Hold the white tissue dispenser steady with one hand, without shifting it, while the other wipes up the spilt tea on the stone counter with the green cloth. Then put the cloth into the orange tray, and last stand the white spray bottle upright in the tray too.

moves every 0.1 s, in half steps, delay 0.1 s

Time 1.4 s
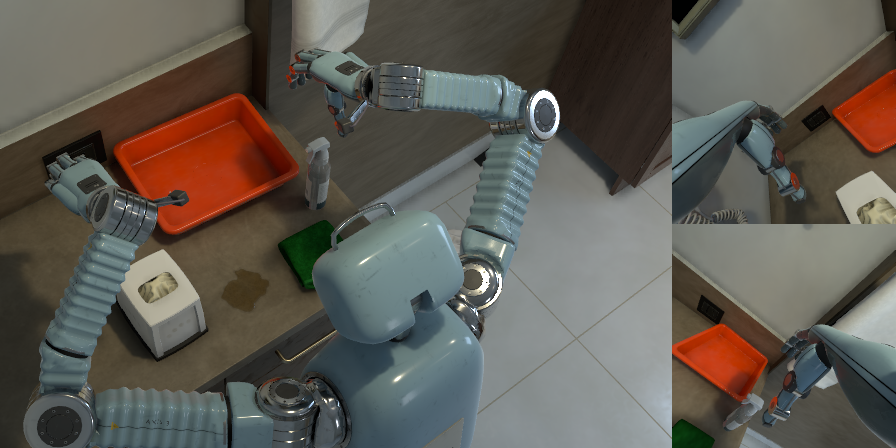C557 R518797498500600500438500579108t516523626i525655627m507655627r489656622l472656603e605788490 L430805444500600500562500421108t516477626i525345627m506345627r489344622l472344603e432803355

hold
Lt500501500i500499500
Lt500504499i500495497m500497498r500498499
Lt500508497i500490493m500492495r500494497l500497497
Lt500511494i500487492m500488493r500489494l500493493
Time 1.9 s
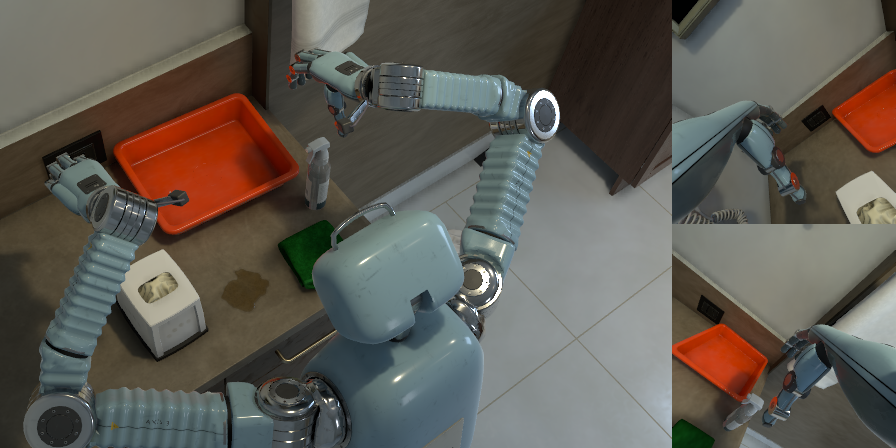C557 R518797498500600500438500579108t516523626i525655627m507655627r489656622l472656603e605788490 L430805444500600500562500421108t516480626i525342626m507343626r489343622l472344603e432803355

Lt500510493i500490493m500488492r500488492l500491490
Lm500492495r500491493l500492491
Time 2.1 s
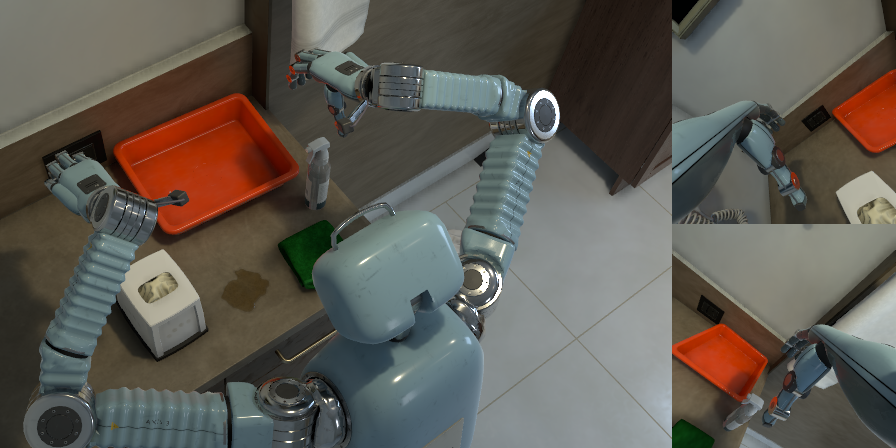C557 R518797498500600500438500579108t516523626i525655627m507655627r489656622l472656603e605788490 L430805444500600500562500421108t516485623i525335621m507338623r489338620l472342601e432803355

Lr500495496l500494494
Ll499495495
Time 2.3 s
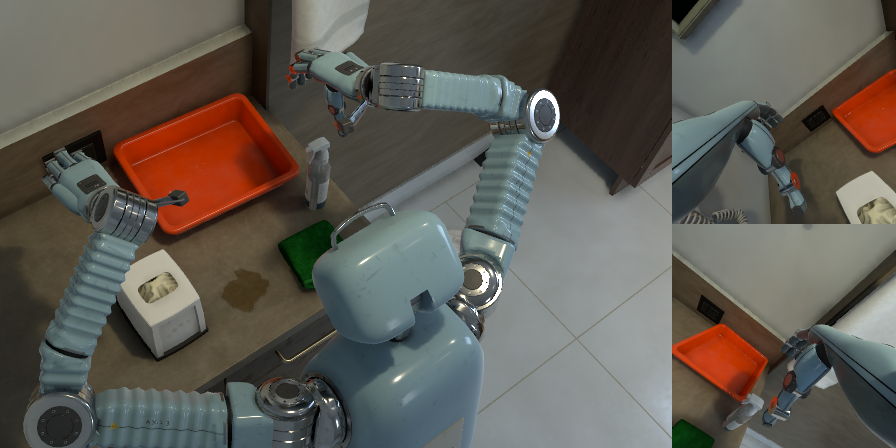C557 R518797498500600500438500579108t516523626i525655627m507655627r489656622l472656603e605788490 L430805444500600500562500421108t516491619i525330618m507330618r489330614l473337596e432803355

Rt500501500i500499500m500499500r500499500l500499501
R501504498500496500500t500508502i500488500m500488500r500488500l501493503 L503502499500504500500
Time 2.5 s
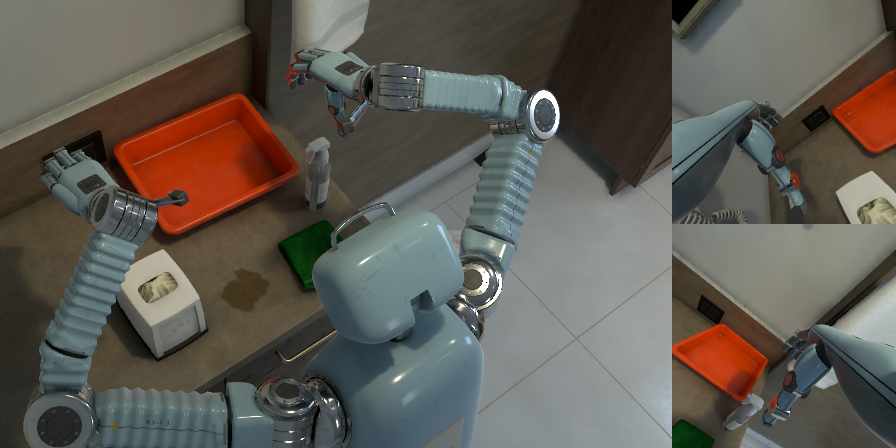C557 R518797498500600500438500579108t516523626i525655627m507655627r489656622l472656603e605788490 L430805444500600500562500421108t516490619i525330618m507330618r489329613l472333591e432803355

R503510495500492500500t500510502l500491503 L504506497500508500500
R504522489500484500500t500511500i500488500m500488500r500488500l500488501 L507512495500516500500
